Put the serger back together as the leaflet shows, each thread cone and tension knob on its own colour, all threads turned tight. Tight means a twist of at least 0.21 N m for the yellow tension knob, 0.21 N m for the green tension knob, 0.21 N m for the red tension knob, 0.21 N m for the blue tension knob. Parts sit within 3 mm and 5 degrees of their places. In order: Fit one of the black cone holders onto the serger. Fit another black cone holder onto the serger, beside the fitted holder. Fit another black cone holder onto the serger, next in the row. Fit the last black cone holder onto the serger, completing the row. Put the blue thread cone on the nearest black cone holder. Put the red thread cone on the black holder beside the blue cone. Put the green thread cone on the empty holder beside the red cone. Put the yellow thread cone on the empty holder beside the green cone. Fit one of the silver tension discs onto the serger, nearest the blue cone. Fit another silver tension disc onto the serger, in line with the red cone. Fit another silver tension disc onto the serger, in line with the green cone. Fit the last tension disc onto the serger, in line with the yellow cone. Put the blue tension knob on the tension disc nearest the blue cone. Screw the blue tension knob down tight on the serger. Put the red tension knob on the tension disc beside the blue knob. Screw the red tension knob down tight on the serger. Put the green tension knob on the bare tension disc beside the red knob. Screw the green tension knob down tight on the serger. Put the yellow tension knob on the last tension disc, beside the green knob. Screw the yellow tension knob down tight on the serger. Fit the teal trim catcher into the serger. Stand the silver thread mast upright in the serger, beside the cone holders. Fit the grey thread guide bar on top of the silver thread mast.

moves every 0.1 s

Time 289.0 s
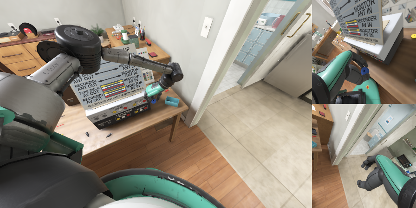C551 R615526265504599512534487593044t516517625i524576625m506576625r490540566l479539559e607527166 L491614351500600500600500493020t515473624i524441625m506435625r490457556l478458551e446531323 E520548

B480519488
B477522487
B474525486
B472527484
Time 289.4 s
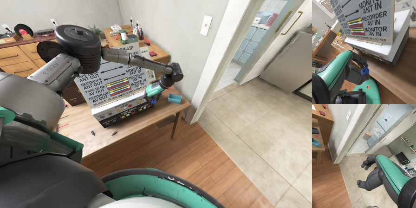C551 R615526265504599512534487593044t516517625i524576625m506576625r490540566l479539559e608527167 L491614351500600500600500493020t515473624i524441625m506435625r490457556l478458551e446531323 E520548

B470529483
B468532482
B466534481
B464535479
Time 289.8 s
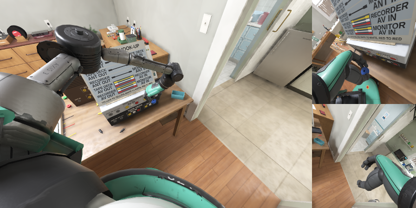C551 R615526265504599512534487593044t516517625i524576625m506576625r490540566l479539559e605528165 L491614351500600500600500493020t515473624i524441625m506435625r490457556l478458551e445531323 E520548

B462537479
B461538478
B459539477
B458540476
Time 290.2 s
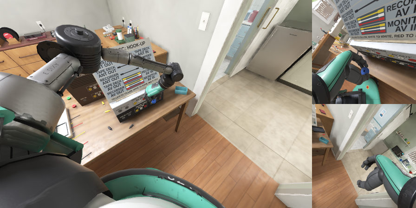C551 R615526265505599512534487593044t516517625i524576625m506576625r490540566l479539559e609527167 L491614351500600500600500493020t515473624i524441625m506435625r490457556l478458551e447531324 E520548

B458542476
B458542476
B457543476
B456543476
